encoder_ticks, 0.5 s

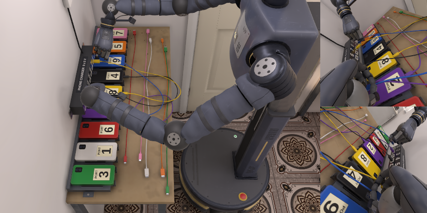R joints 47 24 -31 60 73 -76 -87, 647 -191 114, 27 1 -96, -2 100 1, 0, tips 18 40 107, 20 53 109, 7 46 63, -11 43 55, -22 42 51. L joints 52 18 -43 63 75 -73 -62, 624 77 128, 8 -4 -100, -11 99 -5, 0, tips 18 -41 106, 19 -53 107, 6 -45 63, -10 -43 56, -22 -42 51. Torso joints 820. Base. Camera 368 805 1144, 2 -58 -82, -100 -3 0
2583,2322,1696,2736,2879,1180,1060,0,18,40,107,20,53,109,7,46,63,-11,43,55,-22,42,51,2637,2254,1556,2763,2904,1218,1343,0,18,-41,106,19,-53,107,6,-45,63,-10,-43,56,-22,-42,51,820,0,0,2048

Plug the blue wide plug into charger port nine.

2606,2304,1695,2683,2876,1191,1035,0,19,52,100,21,43,102,7,46,63,-10,43,56,-21,42,51,2640,2250,1556,2754,2907,1215,1333,0,21,-61,91,24,-35,94,6,-44,64,-11,-43,56,-22,-41,51,820,0,0,2048
